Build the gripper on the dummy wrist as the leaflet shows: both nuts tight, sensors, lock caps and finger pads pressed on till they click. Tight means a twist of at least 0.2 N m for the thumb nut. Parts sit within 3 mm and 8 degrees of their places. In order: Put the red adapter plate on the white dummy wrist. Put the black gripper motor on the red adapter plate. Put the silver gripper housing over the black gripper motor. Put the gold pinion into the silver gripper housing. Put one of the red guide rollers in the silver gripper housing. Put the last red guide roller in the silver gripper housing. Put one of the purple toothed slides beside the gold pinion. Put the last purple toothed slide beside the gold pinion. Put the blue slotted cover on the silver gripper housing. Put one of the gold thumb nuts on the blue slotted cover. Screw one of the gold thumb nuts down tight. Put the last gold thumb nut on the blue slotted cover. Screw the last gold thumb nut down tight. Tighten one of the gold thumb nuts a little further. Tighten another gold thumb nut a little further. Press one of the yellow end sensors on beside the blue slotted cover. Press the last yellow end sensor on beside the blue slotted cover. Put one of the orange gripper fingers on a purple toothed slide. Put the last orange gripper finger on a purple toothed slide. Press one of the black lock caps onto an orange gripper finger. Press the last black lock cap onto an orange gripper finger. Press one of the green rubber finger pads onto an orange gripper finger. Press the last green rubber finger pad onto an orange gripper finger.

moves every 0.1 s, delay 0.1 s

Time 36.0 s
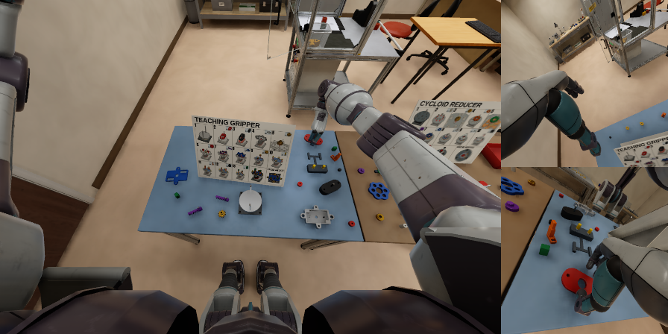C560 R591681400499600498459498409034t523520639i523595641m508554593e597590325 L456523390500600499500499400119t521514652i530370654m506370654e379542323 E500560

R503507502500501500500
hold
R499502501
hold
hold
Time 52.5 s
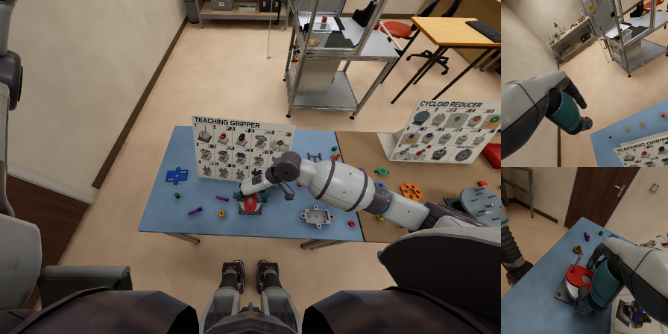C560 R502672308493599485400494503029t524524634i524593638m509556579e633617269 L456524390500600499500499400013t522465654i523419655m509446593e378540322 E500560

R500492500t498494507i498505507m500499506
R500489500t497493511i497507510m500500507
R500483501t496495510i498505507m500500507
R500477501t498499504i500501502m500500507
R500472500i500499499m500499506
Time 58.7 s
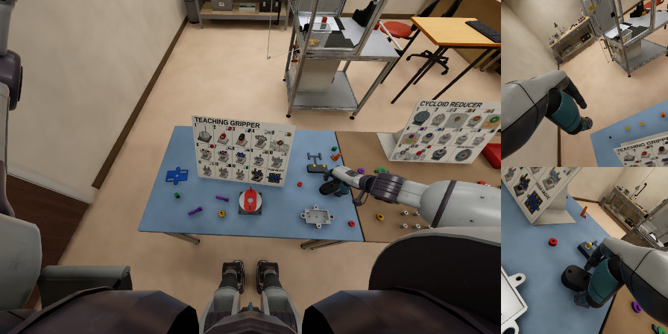C560 R597677328499600503463497593039t521517653i522599655m509554593e673561231 L456523390500600499500499400013t522465654i523419655m509446593e378540322 E500560

R500502500t500505500
Rt500505500i500495500
Rt500504500i500495500
Rt500504500i500494500
Rt500504500i500494500
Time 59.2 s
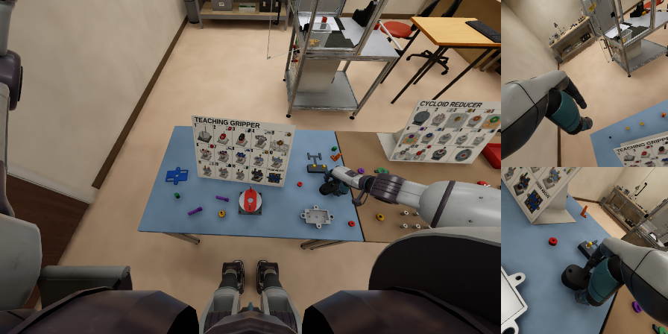C560 R597678328499600503463497593029t521523653i522591655m509554593e672561231 L456524390500600499500499400013t522465654i523419655m509446593e378540322 E500560

Rt500499500i501494500
R500499500t501504499i501495499
R500495500t501514497i502487497m500500497
R498483500t502524495i503480495m500499496
R495470499t502525495i503478494
R482462497500495500500t502525495i503477494m500500496
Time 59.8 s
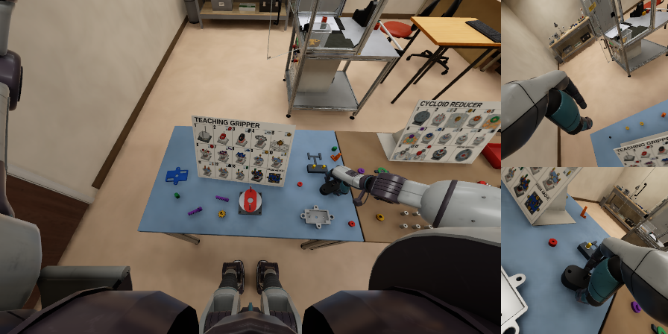C561 R596671327499600503463497593025t521525653i523587655m509554589e673556231 L456523390500600499500499400013t522465654i523419655m509446593e378540322 E500560

R466463493500489500500i503476494m500500496
R453469491500484500500m500500496
R448477491500482500500m500500496
R445481490499482500500
R445482490499482500500m500500496
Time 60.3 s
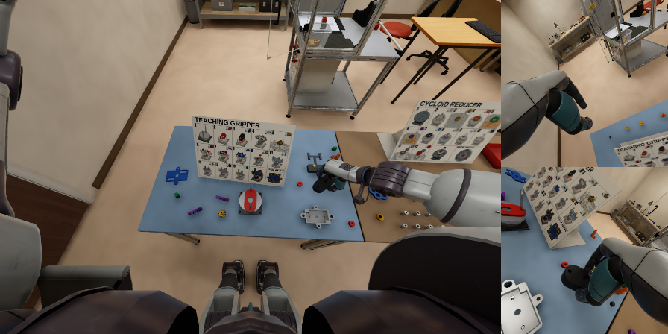C560 R577658324499600503443497582025t521525653i522587655m509554584e673560234 L456524390500600499500499400013t522465654i523419655m509446593e378540322 E500560

R444482490500482501500
R444482490500481501500m500501497e487537520
R444483489499481501500e484539525
R445482490500482500500e481540529
R445483489500482500500
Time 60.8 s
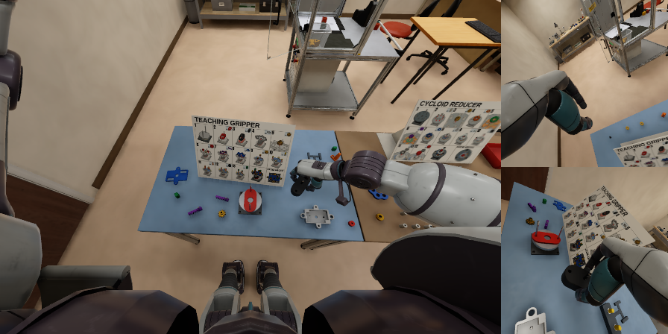C560 R545649318498600502418497557025t521525653i522587655m509555580e665580245 L456524390499600499500499400013t522465654i523419655m509446593e378540322 E500560

R445482491500482501500
R445482491499482501500
R445483490499482500500
R445483490500482500500
R447487490500482500500
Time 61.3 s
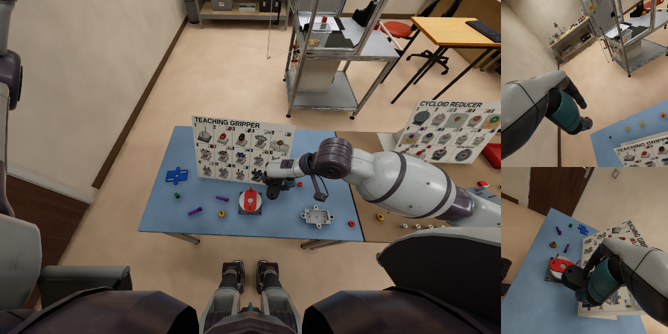C560 R520641313498600502405497530025t521525653i522587655m509555580e648601265 L456523390499600499500499400013t522465654i523419655m509446593e378540322 E500560

R454497492500484501500
R464508493500487501500
R480517496499492500500
R493519498499496500500
R500513499
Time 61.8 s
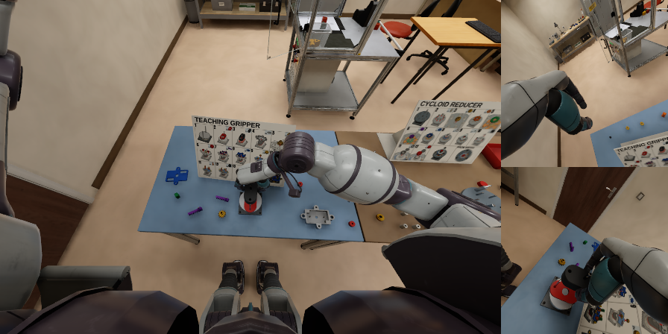C561 R502645309498600501400498508025t521525653i522587655m509555580e635611276 L456524390500600499500499400013t522465654i523419655m509446593e378540322 E500560

hold
hold
hold
hold
R501501501499500500500
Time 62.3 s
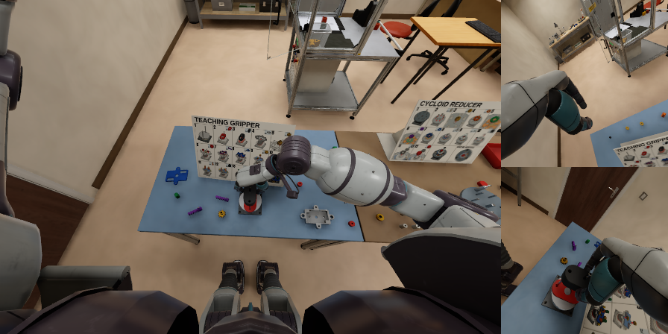C560 R502646309497600501400497508025t521525653i522587655m509555580e635611275 L456523390500600499500499400013t522465654i523419655m509446593e378540322 E500560

R501503501497499501500
R501504501496499501500
R501504501497500500500
R500503500
R500502500
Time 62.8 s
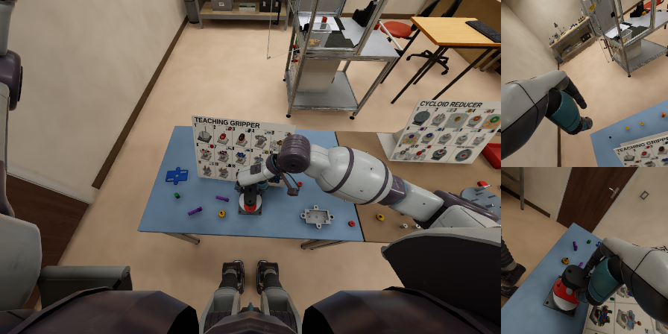C561 R502648309497600496400497507025t521525653i522587655m509555580e635611275 L456524390500600499500499400013t522465654i523419655m509446593e378540322 E500560

R500501500
R500501500
R500502500
R500503500
R500504500
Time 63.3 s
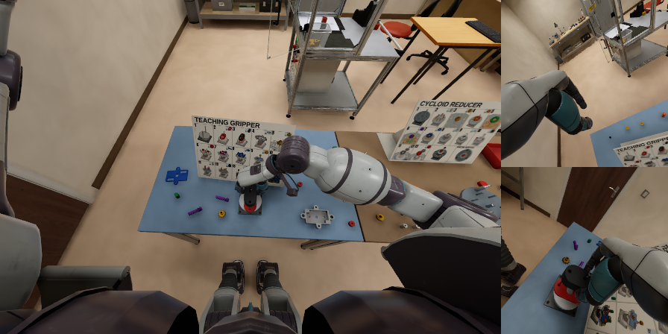C560 R502649310497600497400497508025t521525653i522587655m509555580e635611274 L456523390500600499500499400013t522465654i523419655m509446593e378540322 E500560

R500505500
R500505500
R500505500
R500505500
R500505500
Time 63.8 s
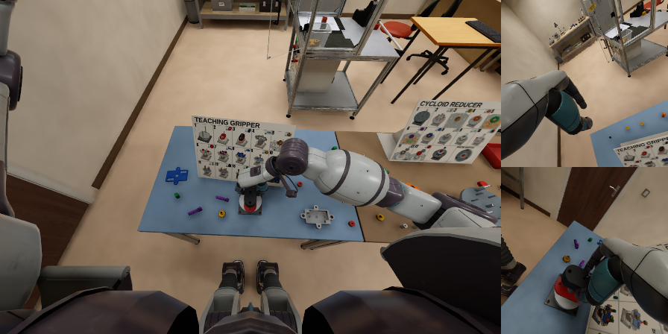C560 R502652310497600497400497508025t521525653i522587655m509555580e635612273 L456523390500600499500499400013t522465654i523419655m509446593e378540322 E500560

R500504500
R500504500
R500505500
R500505500
R500505500
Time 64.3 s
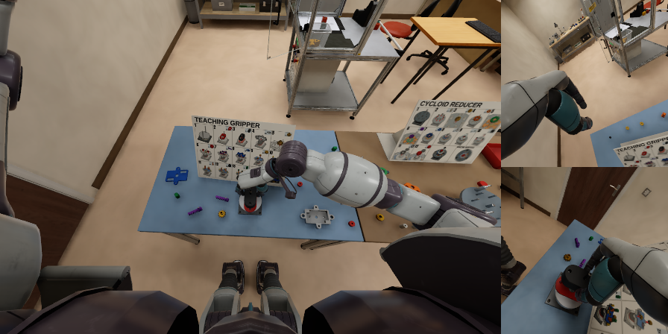C560 R502655310497600496400497508025t521525653i522587655m509555580e635613273 L456523390500600499500499400013t522465654i523419655m509446593e378540322 E500560

R500505500
R500505500
R500504500
R500504500
R500505500
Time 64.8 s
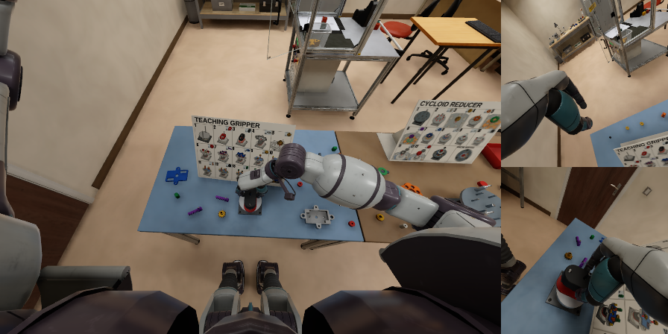C560 R502658310497600496400497508025t521525653i522587655m509555580e635614272 L456523390500600499500499400013t522465654i523419655m509446593e378540322 E500560

R500505500
R500504500
R499504500
R499505500
R500505500
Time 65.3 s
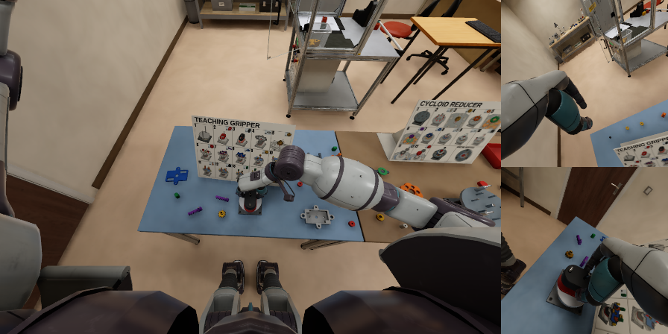C560 R502661310497600497400497508025t521525653i522587655m509555580e634614271 L456523390500600499500499400013t522465654i523419655m509446593e378540322 E500560

R500505500
R500505500
R500505500
R500504500
R500504499
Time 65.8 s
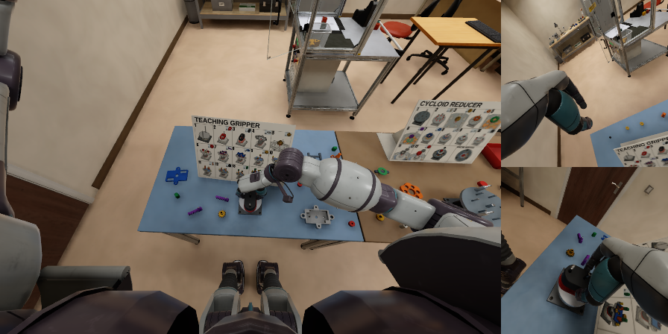C560 R502664310497600497400497508025t521525653i522587655m509555580e634615270 L456523390500600499500499400013t522465654i523419655m509446593e378540322 E500560

R500504499
R500503500
R500502501
hold
R500500500
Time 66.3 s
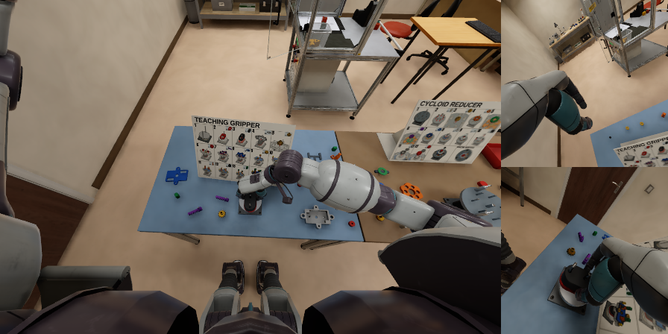C560 R502665310497600497400497508025t521525653i522587655m509555580e634615270 L456523390500600499500499400013t522465654i523419655m509446593e378540322 E500560

R500499500
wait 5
R500500500t501516497i502484497
Rt500504500i500496500
Rt500499500i500501500
hold
R500500500t500499500
Ri500501500
Rt500497500i499503500
Rt500493499i499508499m500499505
Rt500491500i499510500m500499508
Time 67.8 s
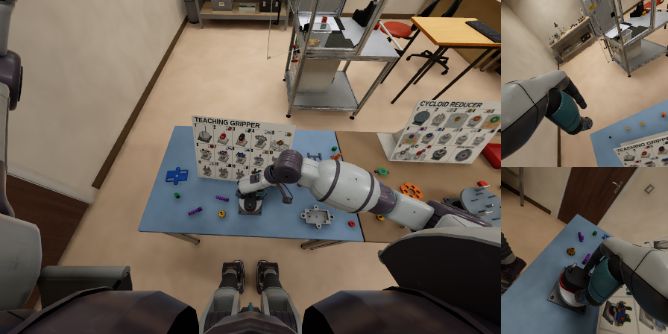C560 R502665310497600497400497508035t521519653i521595655m509554582e634615270 L456524390500600499500499400013t522465654i523419655m509446593e378540322 E500560

Rt501491500i500511500m500499509
Rt500491500i500510500m500500508
Rt500491500i500509500
Rt500494500m500501503
hold
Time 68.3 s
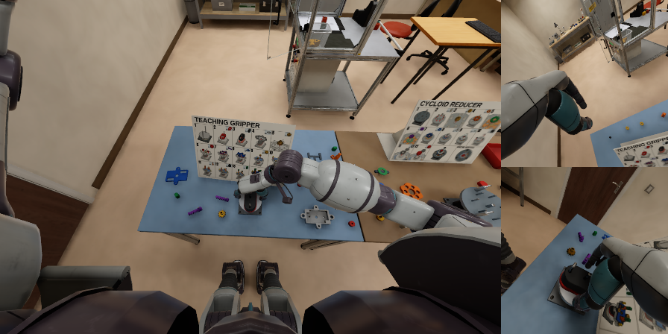C560 R502665310497600497400497508054t521507653i521608655m509554592e634615270 L456524390500600499500499400013t522465654i523419655m509446593e378540322 E500560

hold
Rm500500501
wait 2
R500499500
R500496500
R500492500
R500486500
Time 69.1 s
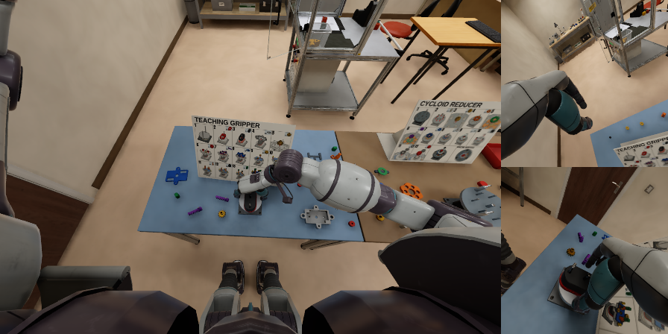C560 R502664310497600497400497508055t521506653i521609655m509554593e634615270 L456523390500600499500499400013t522465654i523419655m509446593e378540322 E500560

R500479500
R500472500
R502465500500498500500
R507459499500493500500
R516459498500488500500
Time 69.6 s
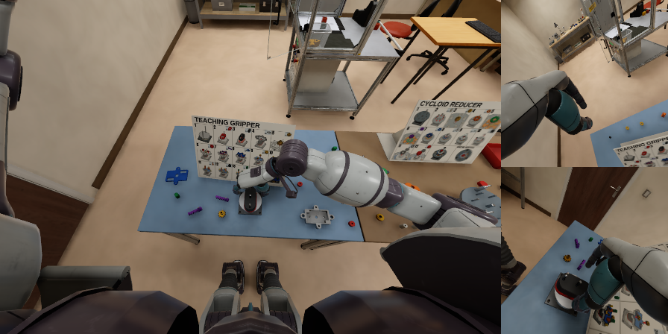C560 R504646309497600497400497501055t521506653i521609655m509554593e636610275 L456523390500600499500499400013t522465654i523419655m509446593e378540322 E500560

R530470495500484500500
R542484492499482500500
R549499490499481500500
R550507489499481500500
R550511489500481500500
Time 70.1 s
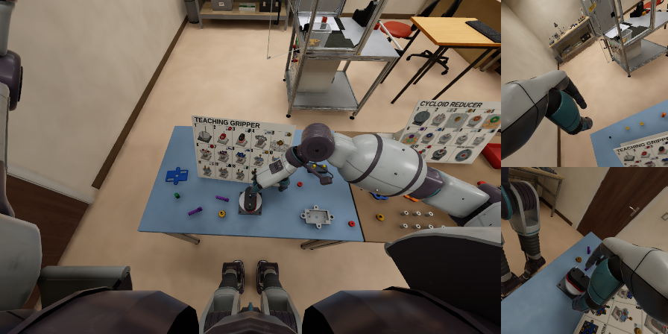C560 R525642305497600497405497470055t521506653i521609655m509554593e650595271 L456523390500600499500499400013t522465654i523419655m509446593e378540322 E500560

R550512490500481500500
R550512490499480499500
R550511490499480499500
R550511490500481500500
R550512490500481500500
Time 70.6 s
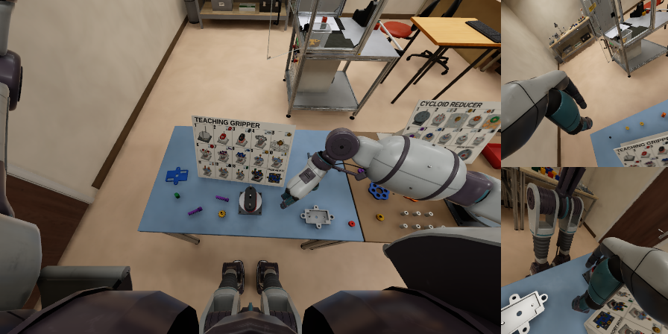C561 R550647299497600498420497440056t521506653i521609655m509554593e661582260 L456524390500600499500499400013t522465654i523419655m509446593e378540322 E500560

R550514490499481499500
R548517490499481499500
R542525491500481500500
R534533493500482500500
R521538495500483499500
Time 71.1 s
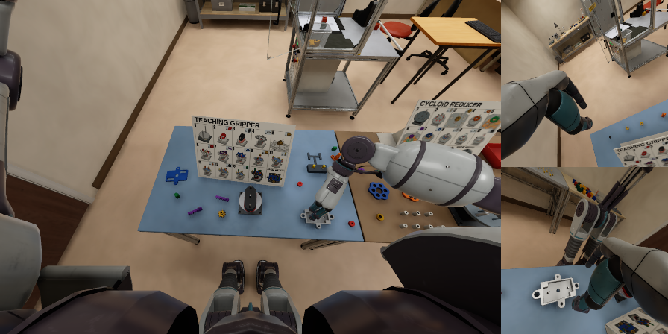C560 R570657295497600498441497419056t521506653i521609655m509554593e665575253 L456524390500600499500499400013t522465654i523419655m509446593e378540322 E500560

R510536498500487499500
R503531499500493499500
R501523499
R500512499500499499500
R500504500
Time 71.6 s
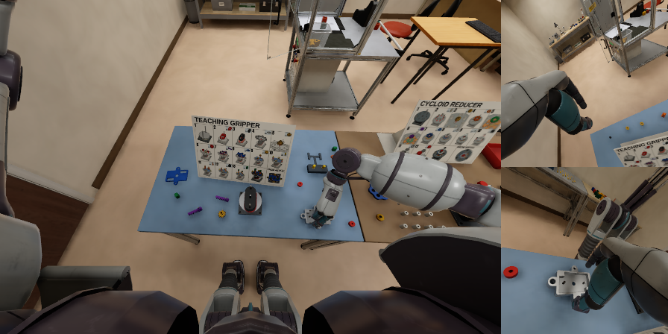C561 R573671295498600497451497413056t521506653i521609655m509554593e662582254 L456523390500600499500499400013t522465654i523419655m509446593e378540322 E500560

hold
hold
R502506497
R503511495
R503516495500501500500
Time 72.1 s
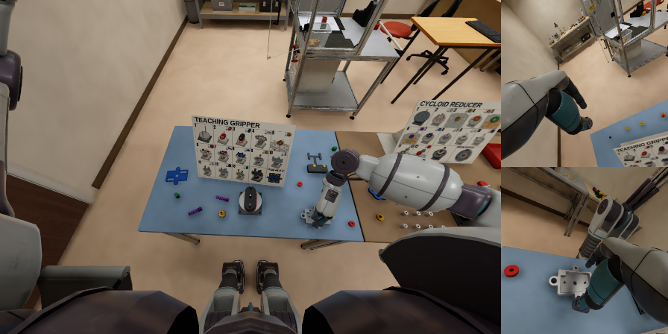C561 R573673294499600497452497412056t521506653i521609655m509554593e662583254 L456524390500600499500499400013t522465654i523419655m509446593e378540322 E500560

R501517498
R500515499
R500510500e499502502
R500505500e500499502
hold
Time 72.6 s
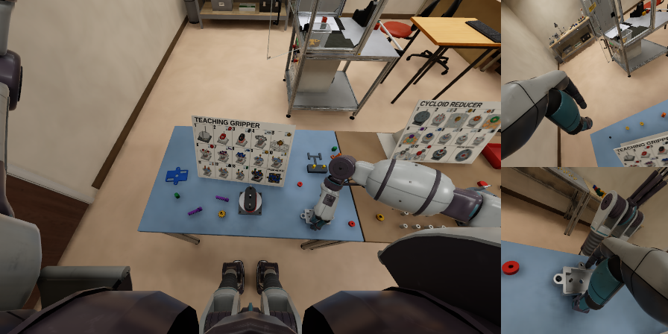C561 R574679293499600498451497413055t522506653i521609655m509554593e661584254 L456523390500600499500499400013t522465654i523419655m509446593e378540322 E500560

hold
R501501500500500500500
Rt500502500
R500501500t500505500i500497500
Rt500505500
Rt500505500i500497500
Rt500505500i500497500
Rt500505500i500496500
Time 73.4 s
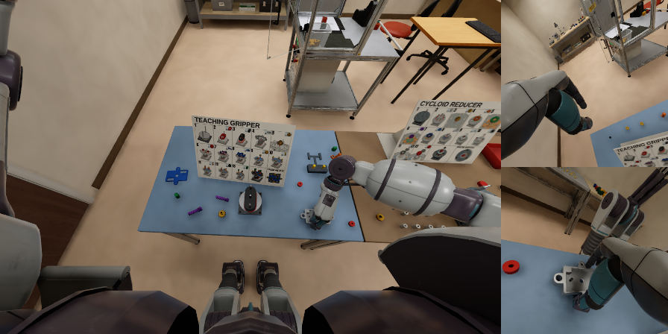C560 R574679293499600498451498413049t521510653i521604655m509554593e661584254 L456524390500600499500499400013t522465654i523419655m509446593e378540322 E500560

Rt500505500
Rt500505500i500496500
Rt500501500i501500500
Rt501508500i501494500m500500498
Rt501515499i502487499m500499496
Rt501519499i501483499
Rm500500496
Rt501520498i502482498m500500496
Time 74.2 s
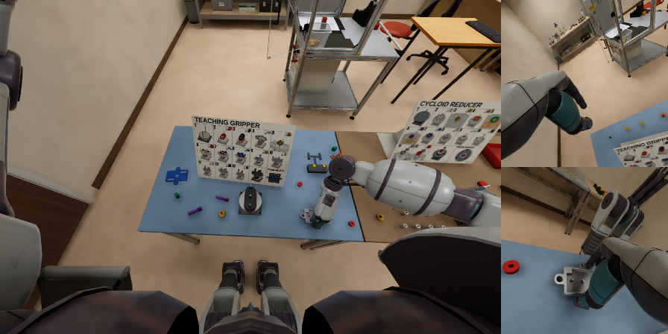C560 R574679293499600498451498413041t522515653i522599655m509554589e661584254 L456523390500600499500499400013t522465654i523419655m509446593e378540322 E500560

Rm500500496
Rt501520498m500500496
Rm500500496
hold
Rm500500496
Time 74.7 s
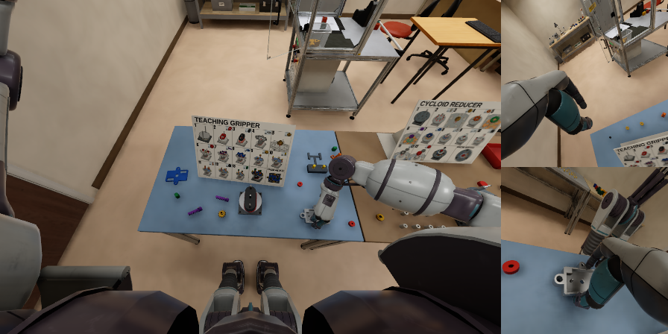C560 R574679293499600498451498413041t522515653i522599655m509554583e661584254 L456523390500600499500499400013t522465654i523419655m509446593e378540322 E500560

hold
hold
Ri501482498m500502498
hold
R500499500
R500496500
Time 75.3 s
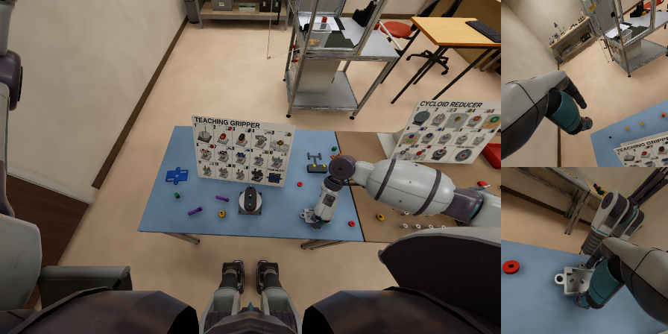C560 R574679293499600498451498413042t522515653i521599655m509556578e661584254 L456523390500600499500499400013t522465654i523419655m509446593e378540322 E500560

R500483500
R499469500
R494456501
R488451503
R475453507
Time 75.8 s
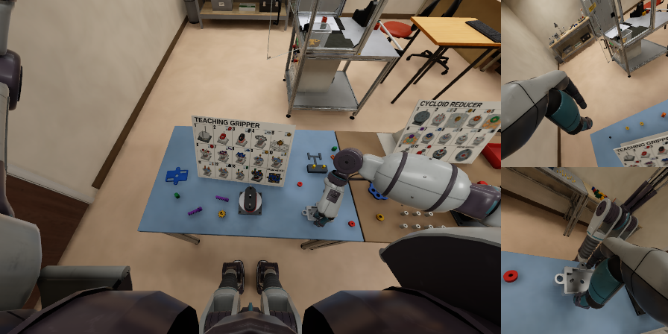C560 R570661294499600498451498413042t522515653i521599655m509556578e664579255 L456523390500600499500499400013t522465654i523419655m509446593e378540322 E500560

R463462509
R452473511
R448480512
R446483512500500500500e469529540
R446483512e466526541
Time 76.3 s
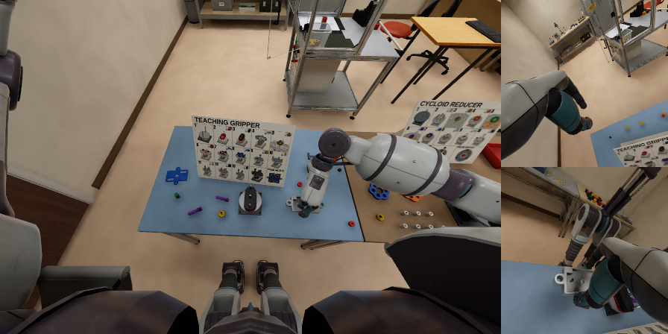C561 R548649299499600498451498413042t522515653i521599655m509556578e653590270 L456523390499600499500499400013t522465654i523419655m509446593e378540322 E500560

R446484512e463525541
R446484512
R446484512
R446484512
R446487512
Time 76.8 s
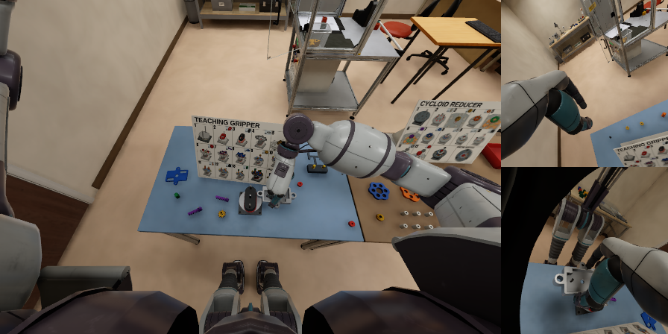C561 R518640305499600498451497413042t522515653i521599655m509556578e631602291 L456523390499600499500499400013t522465654i523419655m509446593e378540322 E500560

R449492511
R459505509
R471518506
R486525502
R496522500
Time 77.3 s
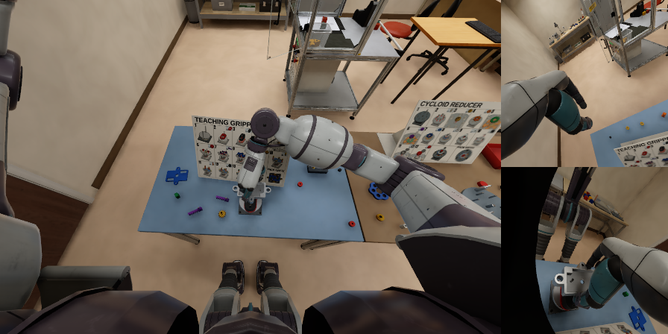C561 R502646309499600497451497413042t522515653i521599655m509556578e614609300 L456524390500600499500499400013t522465654i523419655m509446593e378540322 E500560

R502513500
hold
R500500500501501500500
hold
R500500500
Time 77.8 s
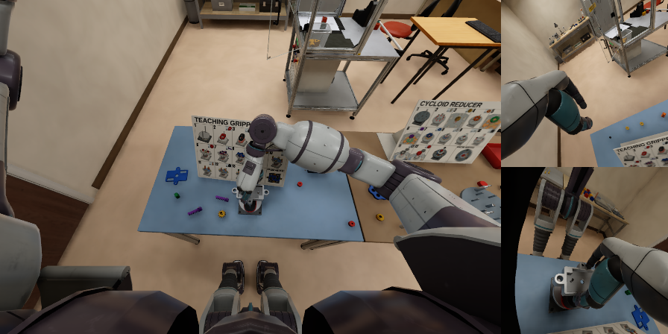C560 R502648309499600498450498413042t522515653i521599655m509556578e615610299 L456523390500600499500499400013t522465654i523419655m509446593e378540322 E500560

hold
hold
hold
hold
R500500498500498500500
R500502497499497500500
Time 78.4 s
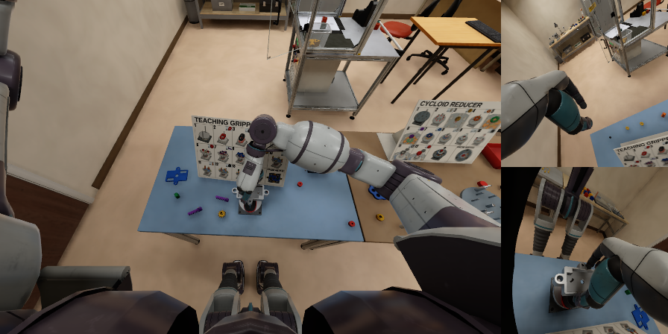C560 R502648309499600498450498413042t522515653i521599655m509556578e615610299 L456523390500600499500499400013t522465654i523419655m509446593e378540322 E500560

R500503498
R500503500
R500502500
R500502500
R500502500
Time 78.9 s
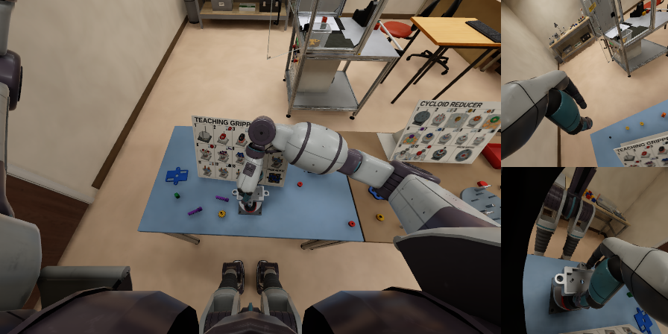C560 R502650308499600497453497412042t522515653i521599655m509556578e614611299 L456523390500600499500499400013t522465654i523419655m509446593e378540322 E500560

R500502500t500520498
R500502500
R500504500
R500504500
R500505500
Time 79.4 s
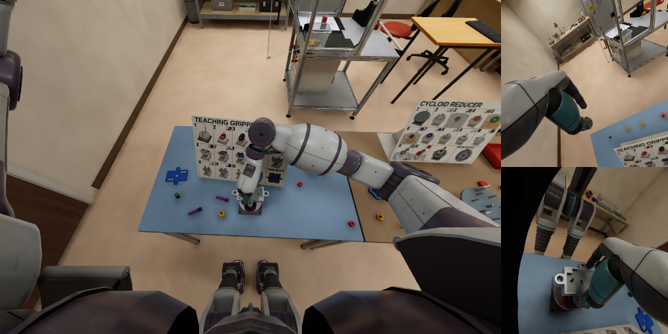C560 R502652308499600497452497412041t521515653i521599655m509556578e614611298 L456523390500600499500499400013t522465654i523419655m509446593e378540322 E500560

R500504500
R500505500
R500504500
R500505500
R500504500
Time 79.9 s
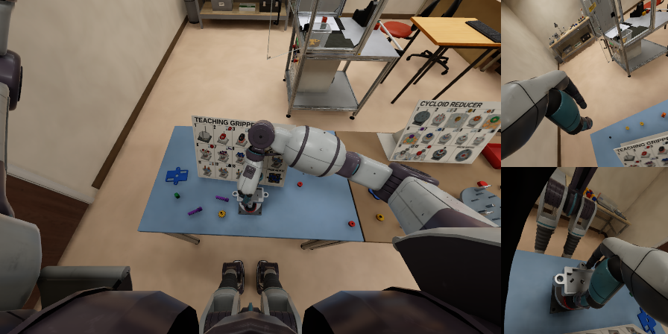C560 R502655308499600497453497412041t521515653i521599655m509556578e614612297 L456523390500600499500499400013t522465654i523419655m509446593e378540322 E500560

R500505500
R500505500
R500505500
R500504500
R500504500
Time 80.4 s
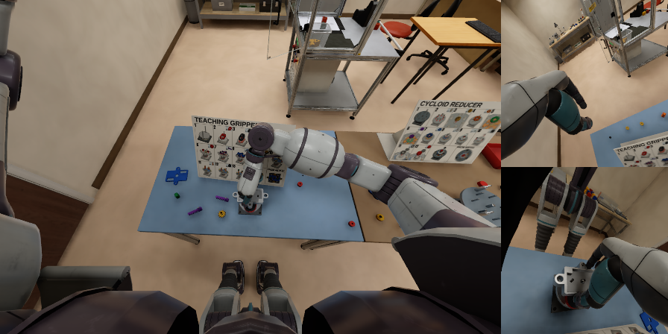C560 R502657309499600497452497412041t521516653i521599655m509556578e614613297 L456523390500600499500499400013t522465654i523419655m509446593e378540322 E500560

R500504500
R500504500
R500503500
R500502500
R500501500
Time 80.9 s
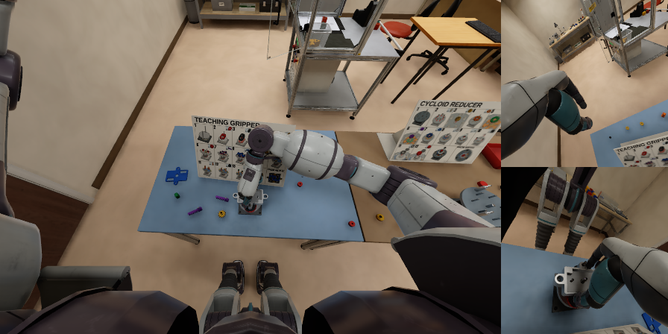C560 R502659308499600497452497412041t521516653i521599655m509556578e614614296 L456523390500600499500499400013t522465654i523419655m509446593e378540322 E500560

hold
hold
R500500500t500514499i502486499 L501511492500506500500e485498489
Rt500505500i501495500 L503523484501512500500e471497477
Rt500499500i500501500 L502532477501517500500e465502470
